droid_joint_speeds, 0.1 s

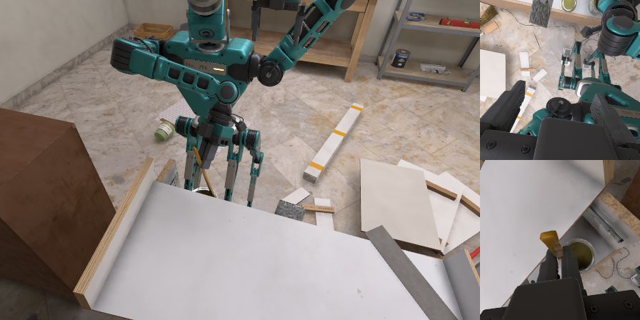R joints 114 -13 -101 84 -100 91 -53, 447 116 267, 59 -18 -79, -46 -87 -15, 10. L joints 10 144 36 94 -23 115 -145, 237 253 560, 0 0 -100, 0 -100 0, 94. Torso joints 118. Camera 976 353 846, -69 -17 -70, -26 96 3

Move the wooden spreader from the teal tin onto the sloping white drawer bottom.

[-0.07, 0.08, 0.18, -0.19, 0.16, -0.02, 0.35, 1.00, 0.00, 0.00, 0.00, 0.00, 0.00, 0.00, 0.00, 0.00, 0.000]
